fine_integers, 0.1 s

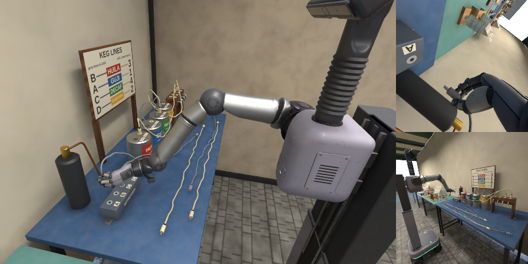R 706 -1 188, 94 -19 -26, 20 98 0, 9, tips 13 29 105, 21 52 106, 6 50 105, -9 36 47. Base. Camera 285 535 726, 14 -86 -48, -98 -19 5
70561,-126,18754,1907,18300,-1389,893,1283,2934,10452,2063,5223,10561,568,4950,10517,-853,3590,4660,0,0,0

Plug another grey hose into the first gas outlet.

70081,-185,14322,2058,17435,-1129,0,1439,4579,9861,1914,4400,10312,443,4242,10170,-851,3593,4653,0,-5,1
